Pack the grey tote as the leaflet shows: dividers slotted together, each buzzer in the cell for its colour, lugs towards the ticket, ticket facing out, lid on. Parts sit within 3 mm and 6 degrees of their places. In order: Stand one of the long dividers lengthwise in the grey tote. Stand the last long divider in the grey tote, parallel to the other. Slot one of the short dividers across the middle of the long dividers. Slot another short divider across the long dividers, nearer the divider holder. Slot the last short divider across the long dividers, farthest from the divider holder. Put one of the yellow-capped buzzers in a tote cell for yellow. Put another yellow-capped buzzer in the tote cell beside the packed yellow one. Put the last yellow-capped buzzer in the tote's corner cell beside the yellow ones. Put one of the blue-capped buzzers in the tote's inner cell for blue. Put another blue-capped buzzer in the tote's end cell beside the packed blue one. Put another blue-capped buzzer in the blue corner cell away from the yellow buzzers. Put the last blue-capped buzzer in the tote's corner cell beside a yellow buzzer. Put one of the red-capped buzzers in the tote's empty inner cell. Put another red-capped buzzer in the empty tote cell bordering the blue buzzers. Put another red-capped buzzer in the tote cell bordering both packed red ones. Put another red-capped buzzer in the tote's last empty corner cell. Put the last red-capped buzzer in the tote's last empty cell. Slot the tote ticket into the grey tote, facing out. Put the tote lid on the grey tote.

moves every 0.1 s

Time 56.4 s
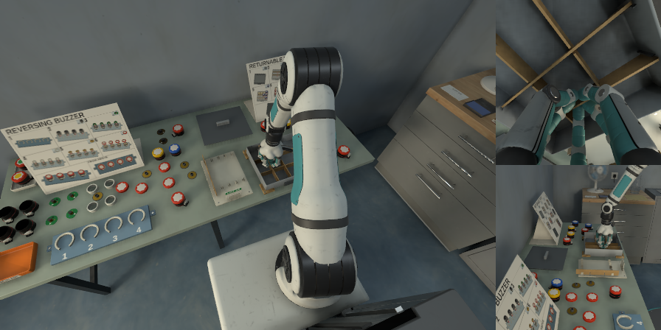C555 R525711403499600503407500464009t500488645i512495645m507510647r493511646l489495647e530562346

R501506499502500501500t500498500i500501499m500499498r500499498l501501498
R502500499t500493501i506500501m504504500r497504500l494499500
Rt500489501i510498501m506508500r494508500l490498500
Ri510498502m506508501r494508501l489498501
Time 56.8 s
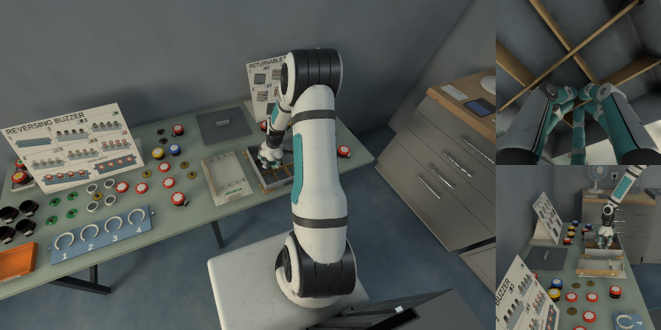C555 R526712403498600505407500464019t500482646i514494645m510514646r490514646l484494646e530563346

Ri511498502l493498501
Ri510498502r498502500
Ri510498502m501501500
Ri510498503
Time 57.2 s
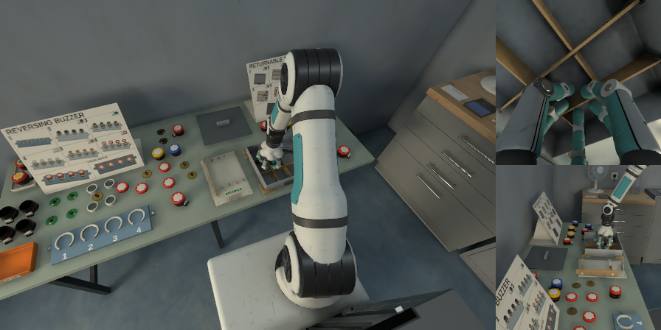C555 R526712404498600505407500464031t500477647i519493644m514519647r486519646l478493647e530563346

R501499498i511498504
R501488497i511498504
R499476496t500499500i511498504
R488470496i504499502
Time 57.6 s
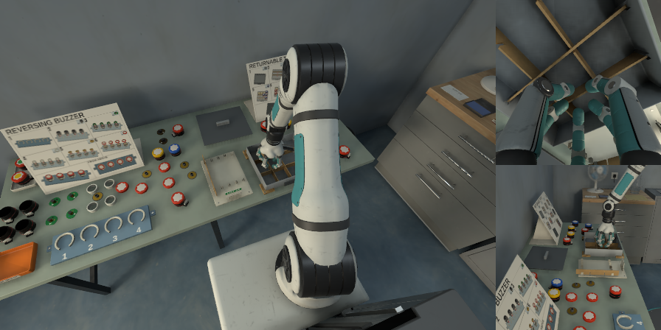C555 R525705403498600505406500465031t500476647i529491648m514519647r486519646l477492647e530559343

R474472494i496501499
R460483492499499500500i494501498
R451494491
R447499490499500499500
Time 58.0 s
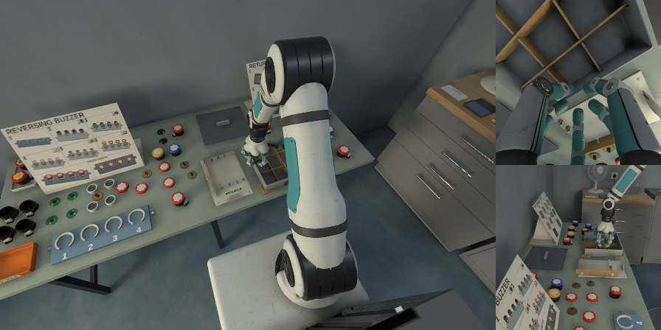C555 R506699399499600504407500464032t500476647i524492647m514519647r486519646l477492647e522554338

R447499489498500499500
R448499489i499500500
R448500489
R448499490499499500500
